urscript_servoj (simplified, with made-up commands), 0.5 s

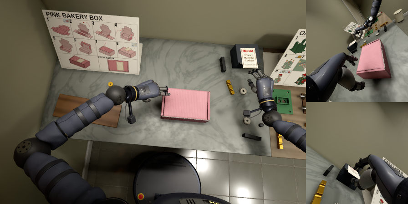R joints 51 56 -91 86 -67 -38 144, 645 -294 103, 73 14 -66, 65 13 75, 27, tips 15 26 124, 24 67 125, 6 67 125, -10 40 66, -22 39 59. L joints 50 61 -72 108 97 -30 -39, 488 153 137, 14 -26 -96, -41 86 -30, 71, tips 15 -9 125, 24 -102 126, 6 -89 125, -10 -40 66, -22 -39 59. Torso joints 844. Base. Camera 245 155 947, 26 1 -97, 10 -100 1
right: servoj([0.8868, 0.9752, -1.5939, 1.4985, -1.1717, -0.6713, 2.5113])
right: rq_move(185)
right: set_thumb([0.015, 0.026, 0.124])
right: set_index([0.024, 0.067, 0.125])
right: set_middle([0.006, 0.067, 0.125])
right: set_ring([-0.010, 0.040, 0.066])
right: set_little([-0.022, 0.039, 0.059])
left: servoj([0.8720, 1.0696, -1.2486, 1.8865, 1.7006, -0.5282, -0.6729])
left: rq_move(65)
left: set_thumb([0.015, -0.009, 0.125])
left: set_index([0.024, -0.102, 0.126])
left: set_middle([0.006, -0.089, 0.125])
left: set_ring([-0.010, -0.040, 0.066])
left: set_little([-0.022, -0.039, 0.059])
set_torso([0.844])
set_base([0.000, 0.000, 0.0000])

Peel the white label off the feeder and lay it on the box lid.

right: servoj([0.8719, 0.8932, -1.5791, 1.3658, -1.1671, -0.7549, 2.5426])
right: rq_move(184)
right: set_middle([0.006, 0.068, 0.125])
right: set_little([-0.021, 0.039, 0.060])
left: servoj([0.8454, 1.0881, -1.2244, 1.8744, 1.7502, -0.4776, -0.7002])
left: rq_move(95)
left: set_thumb([0.015, -0.014, 0.125])
left: set_index([0.024, -0.104, 0.125])
left: set_middle([0.006, -0.079, 0.125])
left: set_little([-0.021, -0.039, 0.059])
set_torso([0.842])
set_base([0.000, 0.000, 0.0003])
